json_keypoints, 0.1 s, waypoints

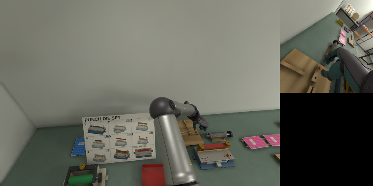R 582 -325 72, 0 -1 -100, 1 -100 1, 25, tips 15 27 124, 23 67 126, 7 67 126, -10 40 66, -21 39 60. Base. Camera 30 144 846, 79 -8 -61, -10 -100 0
{"arm": {"points": [581.8, -324.0, 192.4, 581.3, -302.2, 72.3, 581.9, -347.2, 72.5], "thumb": [15.1, 26.7, 124.5], "index": [23.3, 66.9, 125.8], "middle": [6.5, 66.6, 125.5], "ring": [-9.8, 40.4, 65.8], "little": [-21.1, 39.3, 59.7]}, "base": [0.0, 0.0, 0.000]}

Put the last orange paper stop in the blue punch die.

{"arm": {"points": [583.9, -325.9, 180.9, 582.7, -303.9, 60.8, 583.8, -349.0, 61.0], "thumb": [15.1, 26.8, 124.5], "index": [23.3, 66.8, 125.8], "middle": [6.5, 66.5, 125.6], "little": [-21.7, 39.4, 59.3]}, "base": [-0.6, 0.2, 0.000]}
